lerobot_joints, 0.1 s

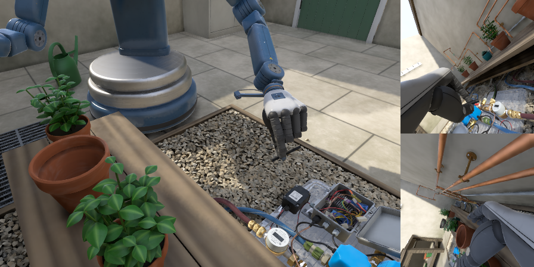R joints 23 13 -4 84 77 -60 49, 831 -106 553, 2 100 1, 91 -1 -42, 136, tips 21 -16 175, 30 148 177, 6 149 178, -18 150 173, -40 147 146. L joints -7 42 -2 81 -29 -5 63, 719 650 297, 58 19 -79, -81 -1 -59, 0, tips 21 -55 176, 23 -79 178, 10 -64 89, -14 -61 80, -31 -59 72. Torso joints 11. Camera 1295 485 775, -80 -10 -59, -11 99 -2
{"right_j1.pos": 22.7, "right_j2.pos": 13.4, "right_j3.pos": -4.0, "right_j4.pos": 83.8, "right_j5.pos": 77.2, "right_j6.pos": -59.5, "right_j7.pos": 48.5, "right_grip.pos": 100, "right_thumb_x.pos": 21.2, "right_thumb_y.pos": -15.5, "right_thumb_z.pos": 175.3, "right_index_x.pos": 29.9, "right_index_y.pos": 148.5, "right_index_z.pos": 177.0, "right_middle_x.pos": 5.6, "right_middle_y.pos": 149.2, "right_middle_z.pos": 177.9, "right_ring_x.pos": -17.8, "right_ring_y.pos": 149.7, "right_ring_z.pos": 172.7, "right_little_x.pos": -39.9, "right_little_y.pos": 147.0, "right_little_z.pos": 145.9, "left_j1.pos": -6.7, "left_j2.pos": 41.5, "left_j3.pos": -1.6, "left_j4.pos": 81.1, "left_j5.pos": -28.6, "left_j6.pos": -4.7, "left_j7.pos": 63.3, "left_grip.pos": 0, "left_thumb_x.pos": 21.2, "left_thumb_y.pos": -54.7, "left_thumb_z.pos": 176.0, "left_index_x.pos": 22.9, "left_index_y.pos": -78.7, "left_index_z.pos": 177.8, "left_middle_x.pos": 9.5, "left_middle_y.pos": -64.2, "left_middle_z.pos": 89.2, "left_ring_x.pos": -14.0, "left_ring_y.pos": -61.2, "left_ring_z.pos": 79.6, "left_little_x.pos": -31.0, "left_little_y.pos": -59.2, "left_little_z.pos": 72.4, "t1.pos": 11.5}

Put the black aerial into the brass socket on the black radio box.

{"right_j1.pos": 22.7, "right_j2.pos": 13.4, "right_j3.pos": -4.0, "right_j4.pos": 83.8, "right_j5.pos": 77.3, "right_j6.pos": -59.5, "right_j7.pos": 48.5, "right_grip.pos": 100, "right_thumb_x.pos": 21.2, "right_thumb_y.pos": -15.5, "right_thumb_z.pos": 175.3, "right_index_x.pos": 30.0, "right_index_y.pos": 148.4, "right_index_z.pos": 177.0, "right_middle_x.pos": 5.6, "right_middle_y.pos": 149.1, "right_middle_z.pos": 178.0, "right_ring_x.pos": -17.8, "right_ring_y.pos": 149.7, "right_ring_z.pos": 172.7, "right_little_x.pos": -39.9, "right_little_y.pos": 147.0, "right_little_z.pos": 145.9, "left_j1.pos": -6.8, "left_j2.pos": 42.0, "left_j3.pos": -1.6, "left_j4.pos": 78.4, "left_j5.pos": -23.6, "left_j6.pos": -7.5, "left_j7.pos": 66.6, "left_grip.pos": 0, "left_thumb_x.pos": 25.1, "left_thumb_y.pos": -84.7, "left_thumb_z.pos": 163.2, "left_index_x.pos": 28.9, "left_index_y.pos": -48.7, "left_index_z.pos": 164.6, "left_middle_x.pos": 9.5, "left_middle_y.pos": -64.1, "left_middle_z.pos": 89.0, "left_ring_x.pos": -14.2, "left_ring_y.pos": -61.6, "left_ring_z.pos": 79.3, "left_little_x.pos": -30.4, "left_little_y.pos": -59.1, "left_little_z.pos": 72.9, "t1.pos": 11.5}
